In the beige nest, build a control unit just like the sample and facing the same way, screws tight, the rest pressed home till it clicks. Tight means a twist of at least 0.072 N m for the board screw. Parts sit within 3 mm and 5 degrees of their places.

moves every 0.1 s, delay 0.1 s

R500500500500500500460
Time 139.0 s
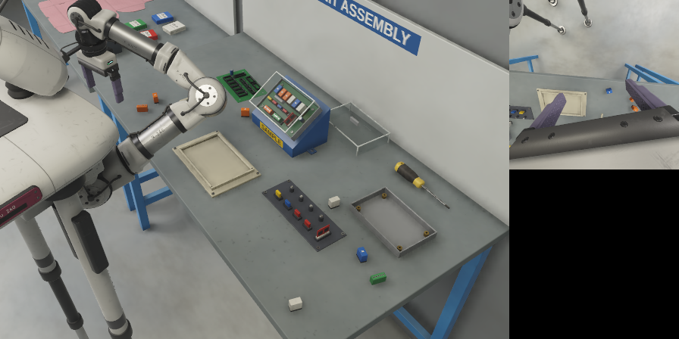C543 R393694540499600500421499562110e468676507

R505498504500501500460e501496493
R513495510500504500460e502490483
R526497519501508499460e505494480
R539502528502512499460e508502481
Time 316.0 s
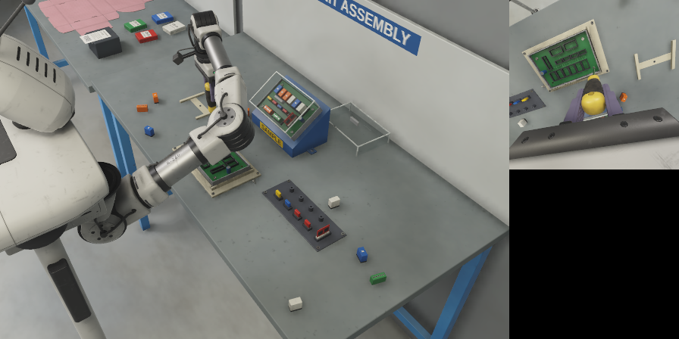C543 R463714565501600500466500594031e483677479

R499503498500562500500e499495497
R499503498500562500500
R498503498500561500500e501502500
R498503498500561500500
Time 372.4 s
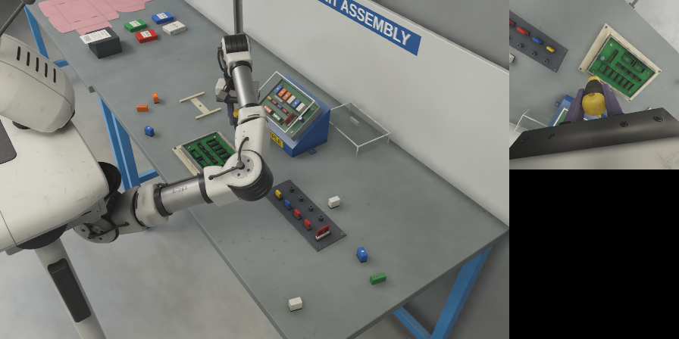C543 R485714530500600499401500516031e493684445

R501503500500526500500
R501503500501551500500
R501503499501560500500
R501503499501561500500
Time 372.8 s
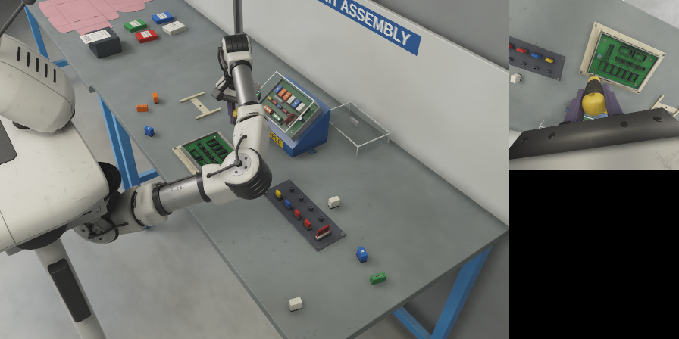C543 R485714530500600499413500549031e492681444

R500503500500562500500
R500503500500562500500e495489496
R500503499500561500500e497493497
R500503499500561500500e500499498
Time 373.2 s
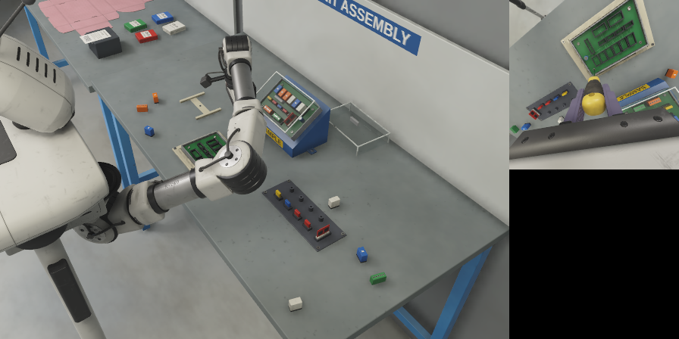C543 R485714530499600501484499599031e489675442

R500503499500562500500e501502499
R500503499500562500500e500500499
R500503499500562501500e500501499
R500503499500562501500e501502500
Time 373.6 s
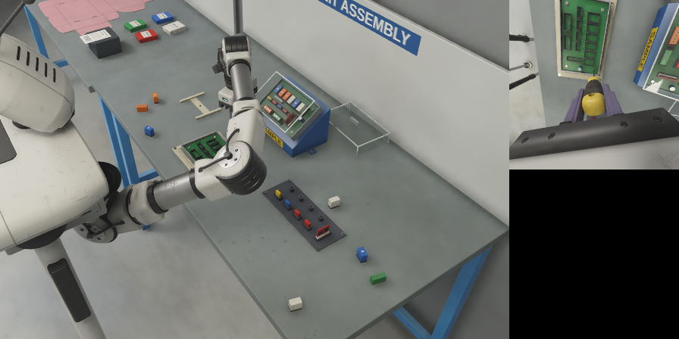C543 R485714530500600502567499574031e489674441

R499503500500562501500e501503501
R499503500500561500500e502504502
R499503500500561501500e500500501
R500503500500562501500e501502501
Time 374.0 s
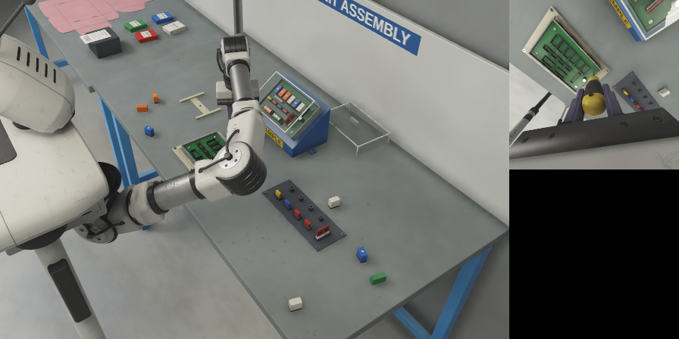C543 R485714530501600502600499494031e489675441

R499503500500562501500e500500501
R499503500500562501500e501502502
R500503500501562501500e499498500
R500503501501561501500e500500501
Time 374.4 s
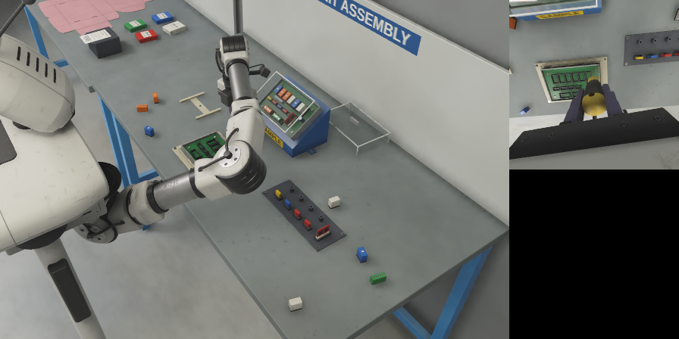C543 R485714530502600501557500418031e489674441

R500503501500561501500e501502502
R500502501500553501500e502504502
R500497500500512501500
R499492500500467501500
